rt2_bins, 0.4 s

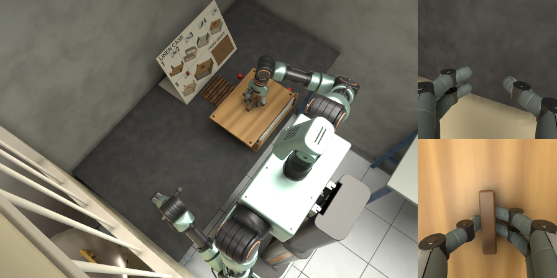R 364 -335 969, 1 18 -98, 100 -4 0, 12, tips 0 -14 145, 12 15 146, -12 15 147. L 400 248 957, 38 -5 -92, -93 -2 -38, 40, tips 0 29 145, 12 -28 147, -12 -28 147. Base. Camera 53 354 2368, 24 -29 -93, -80 -60 -2

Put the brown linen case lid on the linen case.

0 120 109 122 127 126 128 255 128 128 128 128 128 128 128 128 128 128 128 128 128 128 128 175 128 128 128 128 128 128 128 128 128 128 128 128
